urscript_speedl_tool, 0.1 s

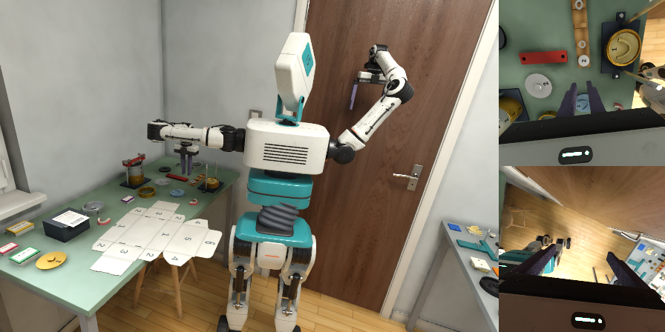R 588 208 1384, 0 100 0, 100 0 -9, 128. L -303 671 1477, 0 100 0, 96 0 -27, 25. Base. Camera 1566, 3 38 93, 100 -9 0

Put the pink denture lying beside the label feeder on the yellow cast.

speedl(in_tool([0.000, 0.000, 0.000, 0.00, 0.00, 0.00]), a=5) # right
rq_move(0) # right
speedl(in_tool([-0.119, -0.189, 0.000, 0.01, 0.00, -0.08]), a=5) # left
rq_move(206) # left
set_base([0.000, 0.000, 0.00])
